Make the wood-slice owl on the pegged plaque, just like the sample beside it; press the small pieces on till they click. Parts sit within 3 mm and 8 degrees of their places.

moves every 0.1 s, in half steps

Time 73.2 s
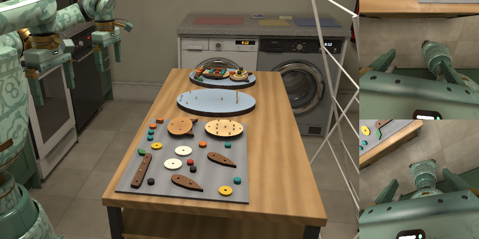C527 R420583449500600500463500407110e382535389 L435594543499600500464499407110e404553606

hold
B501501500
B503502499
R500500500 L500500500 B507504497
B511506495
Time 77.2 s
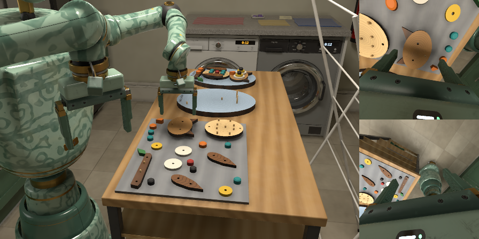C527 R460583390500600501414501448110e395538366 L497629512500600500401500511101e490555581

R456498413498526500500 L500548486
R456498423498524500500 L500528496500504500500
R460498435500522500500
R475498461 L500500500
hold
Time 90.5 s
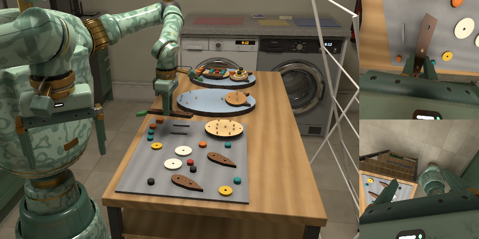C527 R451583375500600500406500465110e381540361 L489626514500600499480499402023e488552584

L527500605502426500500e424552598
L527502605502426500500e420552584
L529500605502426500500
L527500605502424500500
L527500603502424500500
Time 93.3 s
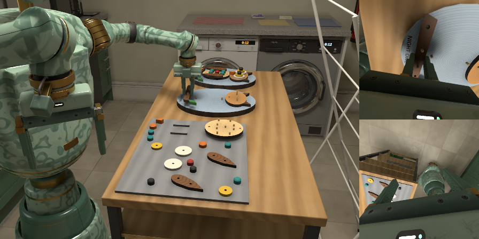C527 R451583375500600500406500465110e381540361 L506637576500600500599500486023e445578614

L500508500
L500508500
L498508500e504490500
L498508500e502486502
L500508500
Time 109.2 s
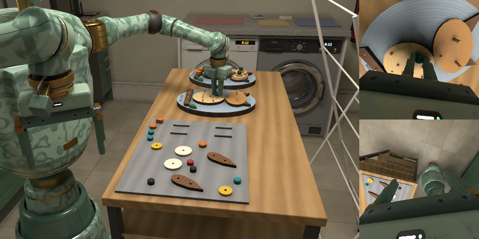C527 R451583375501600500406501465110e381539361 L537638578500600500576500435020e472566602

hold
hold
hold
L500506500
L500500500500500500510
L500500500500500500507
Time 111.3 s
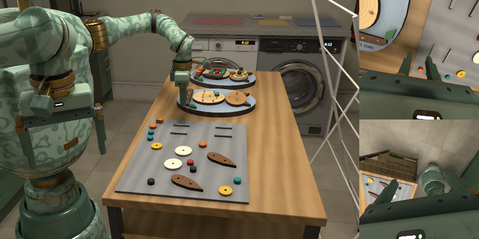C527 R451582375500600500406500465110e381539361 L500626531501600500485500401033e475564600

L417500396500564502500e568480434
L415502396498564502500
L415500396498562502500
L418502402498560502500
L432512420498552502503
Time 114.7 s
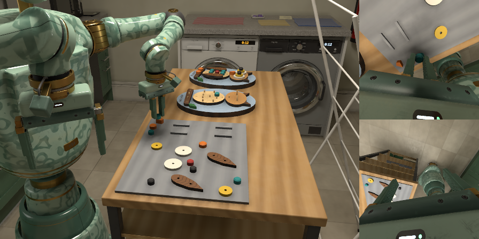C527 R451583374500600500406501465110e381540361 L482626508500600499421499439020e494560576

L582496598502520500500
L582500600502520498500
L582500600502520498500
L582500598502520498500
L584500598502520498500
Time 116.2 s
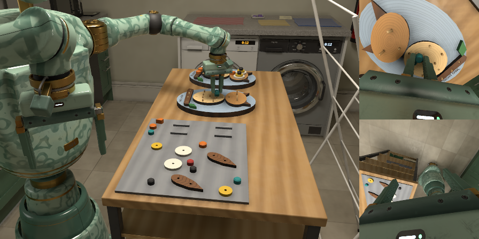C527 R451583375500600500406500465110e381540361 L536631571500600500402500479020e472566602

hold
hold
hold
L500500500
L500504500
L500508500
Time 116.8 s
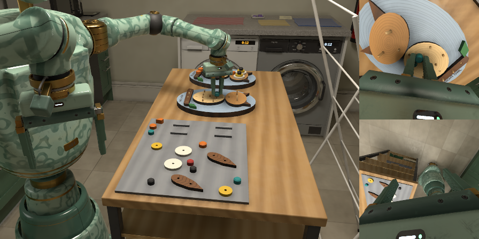C527 R451583375500600500406500465110e381540361 L536634571500600500402500480020e472566601

L500510500
L500510500
L500510500
L500510500
L500512500
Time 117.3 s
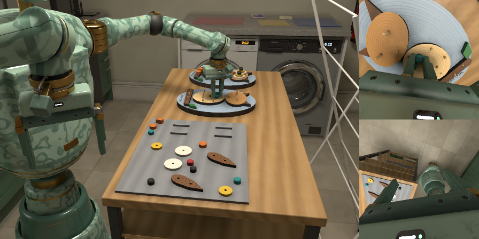C527 R451583375500600500406500465110e381540361 L536636571500600500402500480020e473567601

L500510500
L498508500
L500512500
L500516500
L500518500
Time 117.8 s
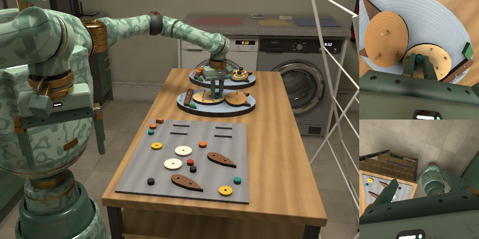C527 R451583375501600500406501465110e381540361 L536638571500600500402500480021e473567601

hold
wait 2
L500504500
L500498500500500500510
L500496500500500500507
hold
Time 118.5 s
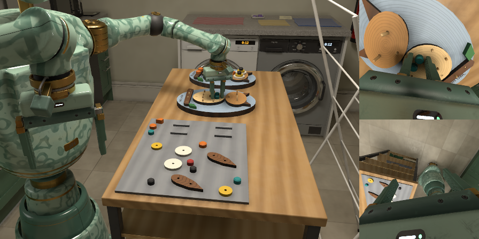C527 R451583375500600500406500465110e381540361 L536638571500600501402500480030e473567601

hold
L498494500
L498470500
L492444494
L467442469500494500500
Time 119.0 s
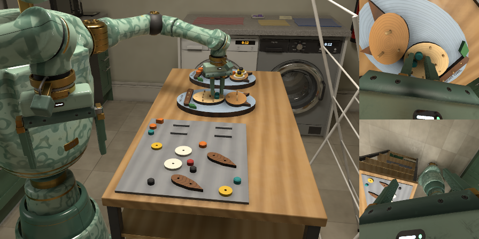C527 R451583375500600500406500465110e381540361 L535632570500600500402500480027e472566602

L438458439502488502503
L418478420504486502500
L410494412506484502500
L408502410504484504500
L406502408504484504500
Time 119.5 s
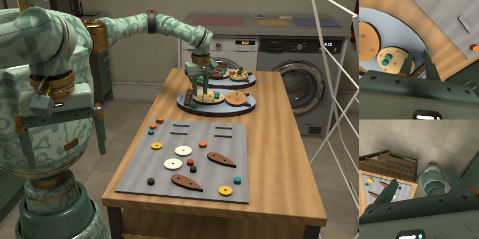C527 R451583375500600500406500465110e381540361 L515626550499600504405501467030e470565603

L406500408504484504500
L406502408504482504503
L406502406504482504500e555494453
L404502406502484504500
L404500408502484504500
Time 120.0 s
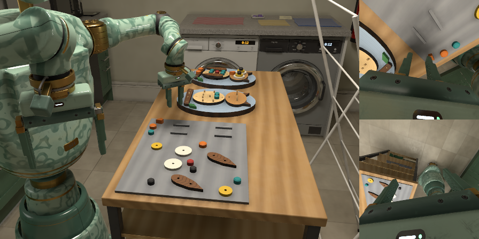C527 R451583375500600500406500465110e382540361 L491626526497600508411501453033e482565592

L408502412502484506500
L420512424502486504500
L439524443502490504503
L463536467502494504500
L484542486
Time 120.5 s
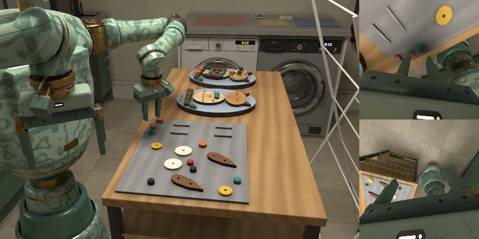C527 R451583374500600500406500465110e382540361 L474630509494599511417501444036e496566572

L494530496
L496510498498500500500
hold
hold
hold
L500500502
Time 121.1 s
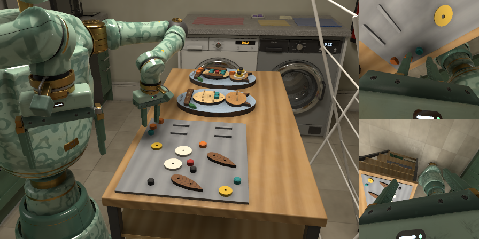C527 R451583375500600500406500465110e381540361 L473634509493599510417500444036e496568571

hold
hold
hold
L498518500
L498536500
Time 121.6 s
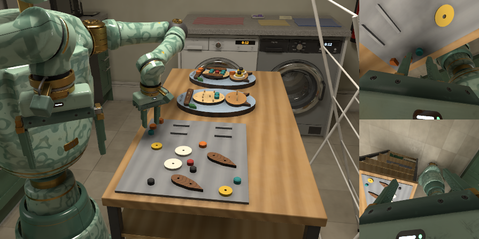C527 R451583375500600500406500465110e381540361 L473637509493599510417500444036e496569571

L498540502
L498532502
L500520500
L500510500500500500464
hold
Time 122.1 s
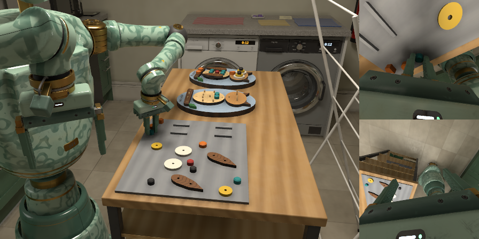C527 R451583375500600500406500465110e381540361 L473643509493599510417500444020e496573571

hold
hold
L498494500
L498470500
L502440504
L517422526
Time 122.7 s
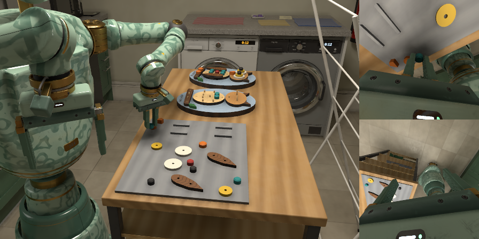C527 R451583375500600500406500465110e381540361 L474635510493599510417500444020e496570572

L533420549
L554448579
L568480598
L575496608
L577500610
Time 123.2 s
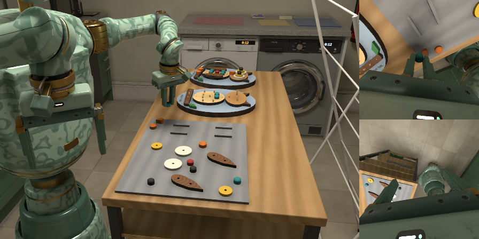C527 R451583375500600500406500465110e381540361 L489626532492599509417499444020e480565595

L577500610
L575500610
L575500610
L575498610502500498500
L575498608
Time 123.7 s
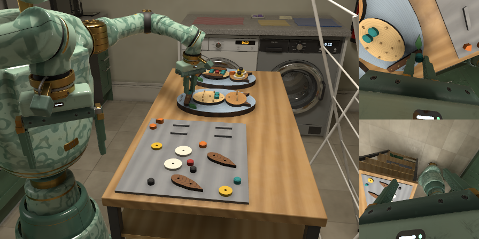C527 R451583375500600500406501465110e381540361 L509626560493599509417499444020e465566607

L573500606
L564508594
L552516577
L531530549
L515538524
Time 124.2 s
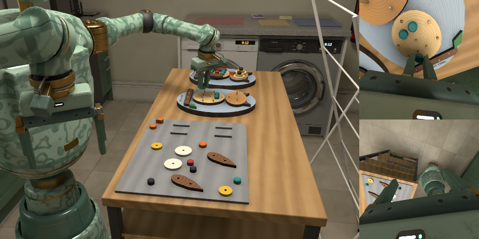C527 R451583375500600500406500465110e381540361 L522630579493599510417499444020e463566607

L504528508
hold
hold
hold
L500500500
L498504500
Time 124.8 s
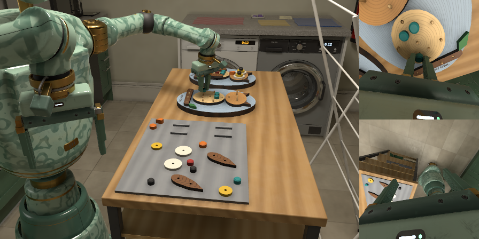C527 R451583375500600500406500465110e381540361 L522633580493599510417500444020e464566607

L496508500
L498510500
L500510500
L500510500
L498510500
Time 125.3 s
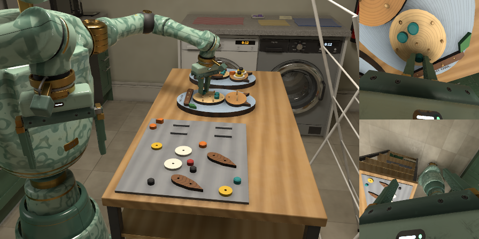C527 R451583375500600500406500465110e381540361 L522635579493599510417500444020e464566607

L498508500
L500508500
L500510500
L500512500
L500516500
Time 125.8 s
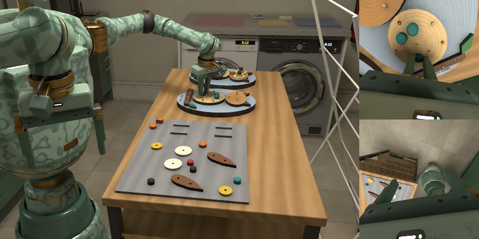C527 R451583375501600500406501465110e381540361 L522637579494599510417500444020e464566607

L498516500
hold
L498512502
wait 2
L498504500
L498498500500500500510
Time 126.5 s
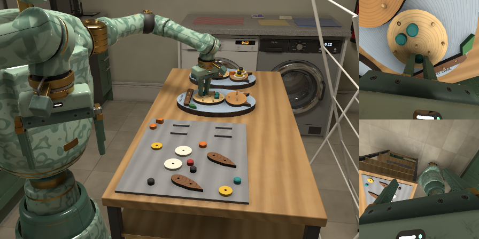C527 R451583375500600500406501465110e381540361 L522638579494599510417500444020e465566607

L498498500500500500507
hold
hold
L500494502
L500468500
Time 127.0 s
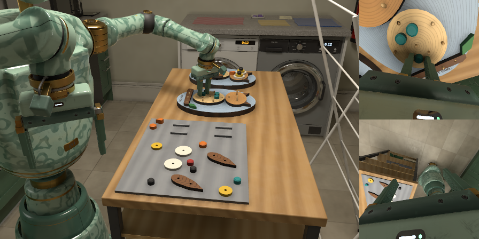C527 R451583375500600500406500465110e381540361 L522637579493599510417500444027e464566607

L500444490
L503444454498502498500
L510460414494504498500
L515480388492506498500
L515492376492506496503
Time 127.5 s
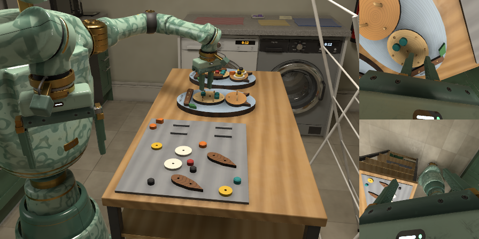C527 R451583375500600500406500465110e381540361 L524626567495600508416500446027e470566603

L513500372492506496500
L513500372490508496500
L515500372490508496500e561500439
L515500372490506496500
L515498372492506496500
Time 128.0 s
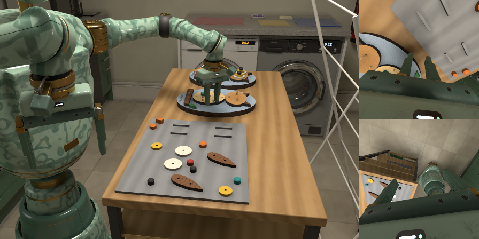C527 R451583375500600500406500465110e382540361 L528626530499600500412499452030e486566587

L513500374492508496500
L513500374490508494500
L515500374490506494503
L515500372490506496500
L515500372490506496500
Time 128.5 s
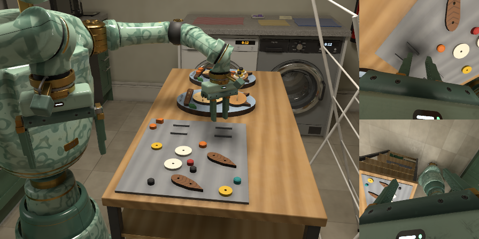C527 R451583375500600500406500465110e381540361 L533626496502600493410499457033e499568564

L513498374490506496500
L513498376490508494500
L515500374490508494500
L515500374490506494503
L515500376492506494500
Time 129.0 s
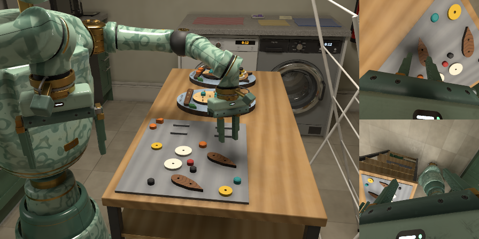C527 R451583375500600500406500465110e381540361 L536626466505599485407499463034e502571535

L513502384492506494500
L510512400492506496500
L508524426494504496500
L507536458
L506540486
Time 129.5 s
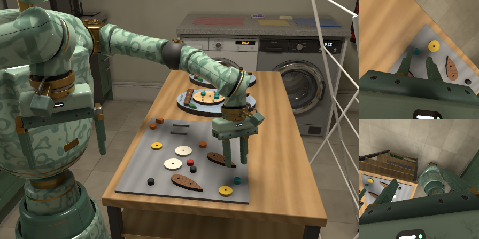C527 R451583374500600500406500465110e382540361 L539631439507598480405500467036e497574511

L504528500498500498500
hold
hold
hold
hold
hold
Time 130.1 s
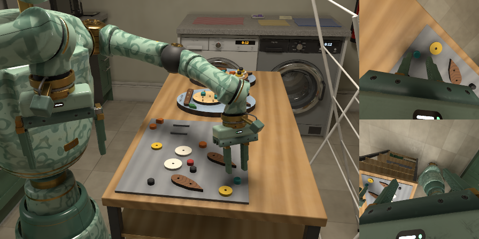C527 R451583375500600500406500465110e381540361 L540634439508597479405500468036e496576510

L500500504
hold
hold
L500498500
hold
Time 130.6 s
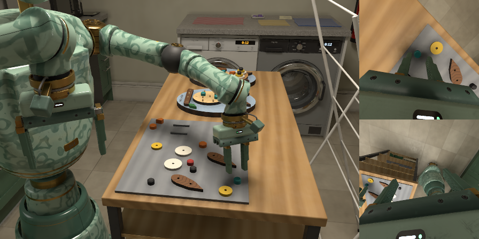C527 R451583375500600500406500465110e381540361 L540634439508597479405500468036e496577511

L500500500
L504518502
L506534500
L504538500
L502530500
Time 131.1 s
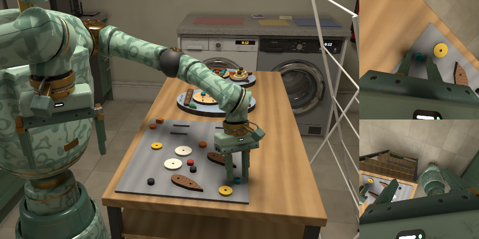C527 R451583374500600500406500465110e381540361 L541641439507597479405500468036e495579509

L500518502
L498510500500500500464
hold
hold
hold
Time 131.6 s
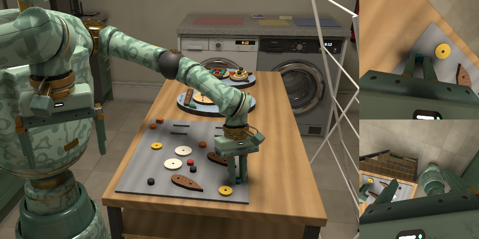C527 R451583375500600500406500465110e381540361 L541643439507597479405500468020e494581508

L498494502e504490502
L500466502
L500434506
L495416532500504500500
L490420566500510500500
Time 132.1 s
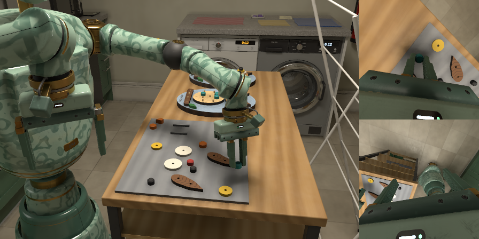C527 R451583374500600500406501465110e381540361 L541632441508597479405501468020e498575514

L487448602500514500500
L485478626500518502500
L481496634500520502500e507498642
L481500638500520502500
L481500638502520502500
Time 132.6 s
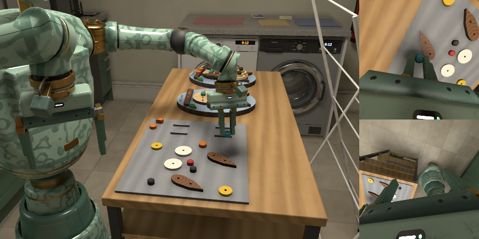C527 R451583375500600500406501465110e381540361 L536625476504597477401500485020e502572549

L481500638502520500500
L479502637502520500500
L479500639500518502500
L481500638500518502500
L481500636502520500500
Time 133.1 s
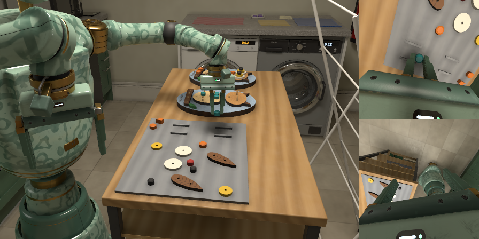C527 R451583375500600500406500465110e381540361 L531625508500597477400500500020e491572581

L481500636502520500500
L479500637502520500500
L479500639502520502500
L479500639502520502500
L481500636500518500500
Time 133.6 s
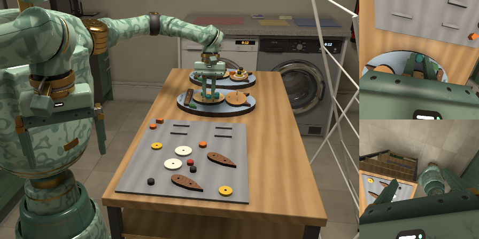C527 R451583375500600500406500465110e381540361 L525625548495597478402500520020e472567601

L481502633500518500500
L483506620502518500500
L486514598502514500500
L491528560502508500500
L495538528
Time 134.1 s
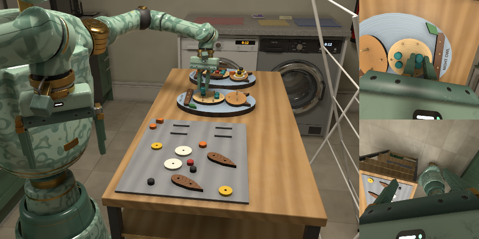C527 R451583375500600500406501465110e381540361 L521630572493597479405500532020e460562609

L498528508
hold
hold
hold
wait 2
L500500496
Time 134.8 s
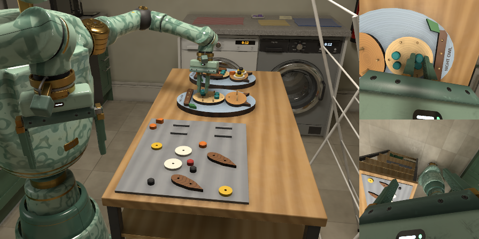C527 R451583375500600500406500465110e381540361 L521632573493598479405500531020e460563609

hold
hold
hold
L500500502
L500504504
L500508502
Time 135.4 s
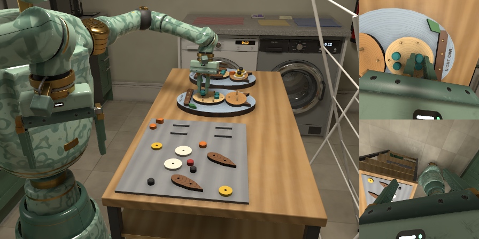C527 R451583375500600500406500465110e381540361 L521633573493598479405500531020e460563609

L500508502
L500508500
L500510500
L500510500
L498510502
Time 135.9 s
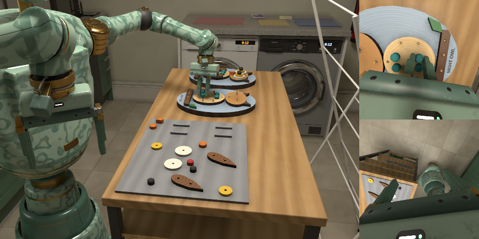C527 R451583375500600500406500465110e381540361 L521636573493598479405500532020e461563609

L498512502
L500512500
L500510500
L500512500
L500514500
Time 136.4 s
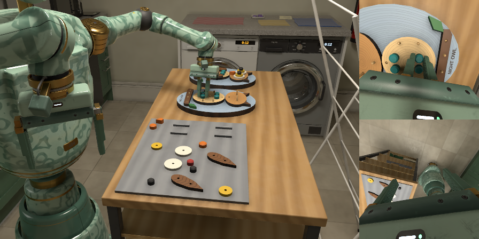C527 R451583374501600500406501465110e381540361 L521637573493598479405500531020e461563609

hold
hold
L500504500
L500500500500500500510
L500498500500500500507
hold
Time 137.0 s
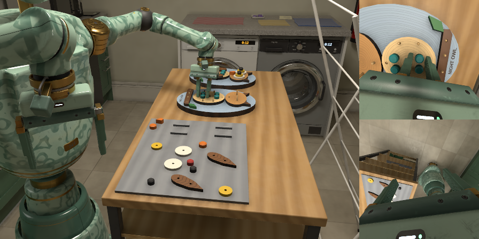C527 R451583375500600500406500465110e381540361 L521637573493597479405500532027e461563609

hold
L498492500
L498466498e492502506
L498440490500498500500
L495442456502486500500
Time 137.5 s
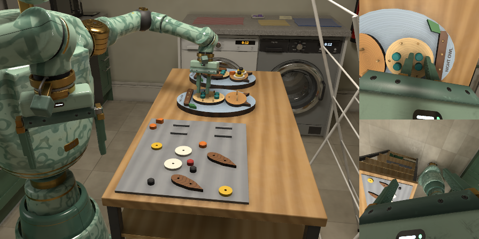C527 R451583375500600500406500465110e382540361 L521631572493598479405500531027e460563609

L490460420504472502500
L487482390506462504500
L487494378506458504503
L485500374506458504500
L483500374506458504500
